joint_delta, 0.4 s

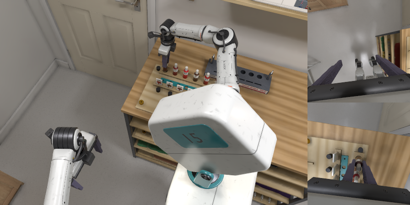R joints -51 107 25 69 -69 69 -15, 408 -625 85, 0 0 -100, 2 -100 0, 26. L joints 117 25 -94 94 -65 96 -111, 433 85 306, 0 0 -100, 0 -100 0, 128. Torso joints 390. Base. Camera 128 234 1172, 19 -47 -86, -93 -38 0

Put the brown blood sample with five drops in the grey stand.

R635422466469425592432474 L501501501503500500502500 B500500500
